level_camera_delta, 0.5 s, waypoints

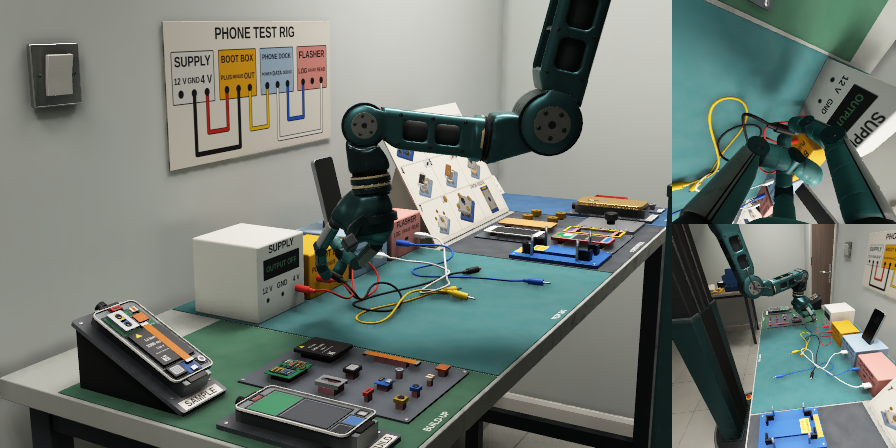R -2 378 1346, -37 86 36, -62 -52 59, 23, tips 0 30 106, 13 7 154, -12 7 154. Base. Camera 454, 0 22 98, 100 1 0

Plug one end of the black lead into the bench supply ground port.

R441541494495484496497t500500500i498500499m502499499 B500500500
